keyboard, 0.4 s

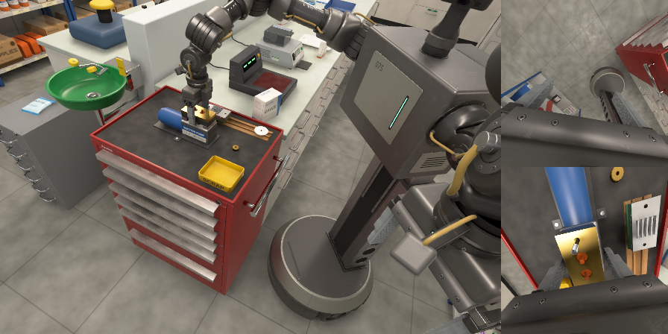R -122 586 803, 0 100 0, 44 0 90, 71. L 220 320 136, 0 100 0, -21 0 98, 110. Camera 1576, 7 72 69, 100 -10 0

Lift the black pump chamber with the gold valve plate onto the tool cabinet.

R> r1 x27
